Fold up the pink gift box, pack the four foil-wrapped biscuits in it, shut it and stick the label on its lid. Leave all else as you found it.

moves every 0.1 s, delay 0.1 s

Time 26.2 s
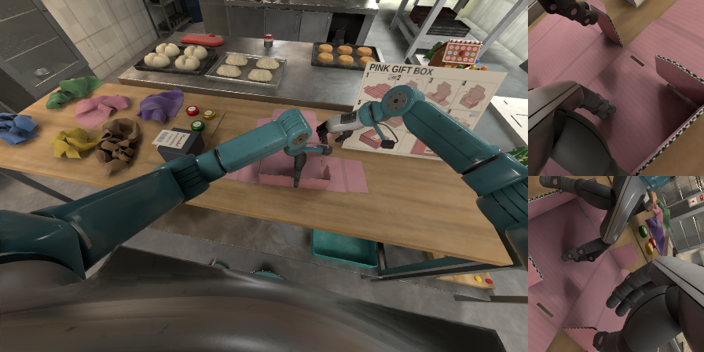C556 R559609361509593537402500522032t515524624i521570625m504570625e603564276 L530627335503592461476463410096t515511623i521394624m505393624e456583303

R505512516509500498500 Lt500498500
R502506507 Lt500497500
Lt500497501m501476494
Lt500497500m500476494
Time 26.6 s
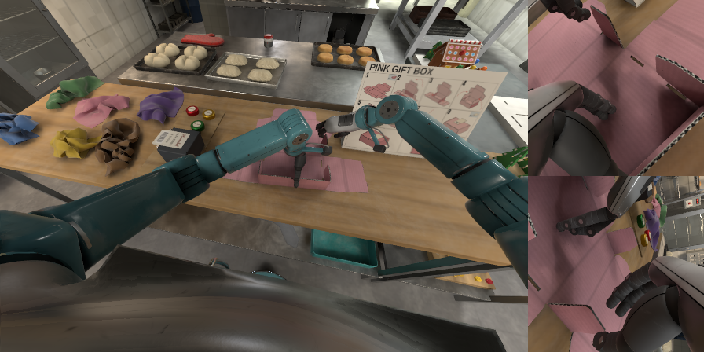C556 R560612368511586549402500521032t515523624i521570625m504570625e602567275 L530627335503592461476463410096t516510623i521394624m505393624e456584303

hold
Lm500477494
hold
R501503503 Lt501499501m500477495
R501504504
Lm500478495
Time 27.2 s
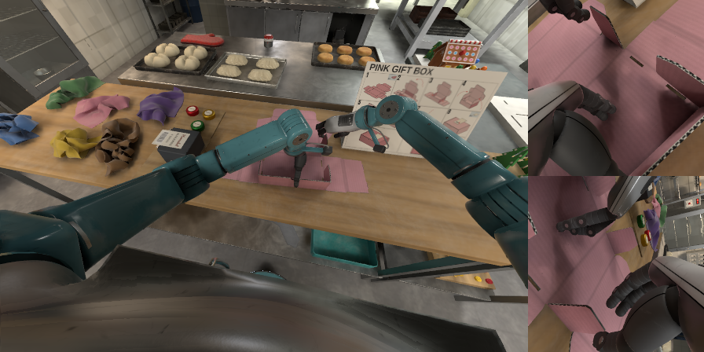C556 R560612368511586549402500522032t515523624i521570625m504570625e602567275 L530627335503592461476463410096t515509622i521394624m504394624e456584303

hold
hold
R502502511499495500500 Lt502497500
R502502518499492500500
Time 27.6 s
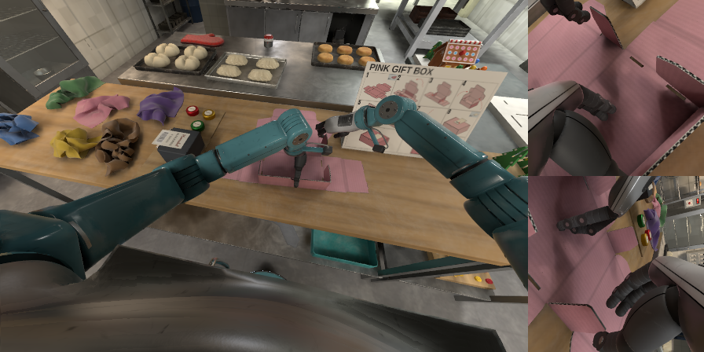C556 R560613369511586549402500521032t515524624i521570625m504570625e601567276 L530627335503592461475463410096t515510623i521394624m504394625e455583303

R500502514500494500500
R500502506 Lm500478495
Lm500478495
hold
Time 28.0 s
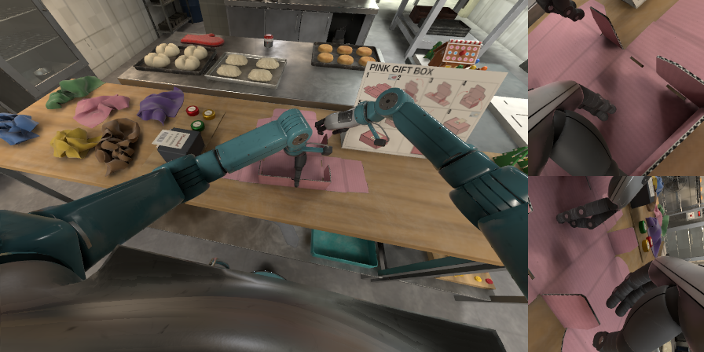C556 R560613372507586550401500514032t515523624i521570625m504570625e596566280 L530627335503592461475463410096t516508622i521394624m504394625e455584303

hold
R501510503t500503500i500498500m500497500
R500517503t500505500i500496500m500495500
R500520502 Lm500479496
R500517502t500504500i500496500m500495500
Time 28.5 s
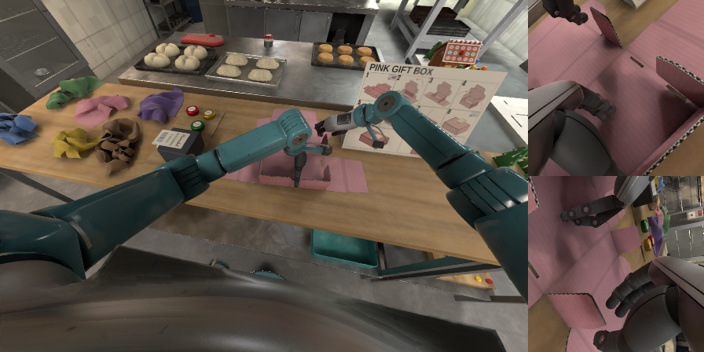C556 R560616373507586550401501514027t515526624i521568625m504568625e595568280 L530627335503592462475463410096t516508622i521394624m504394625e455584303

R501514502t500504500i500496500m500495500
R501511502t500504500i500496500m500495500 Lt500499501
R501507502t500504500i500496500m500495500 Lm500478495
Rt500504500i500496500m500495500
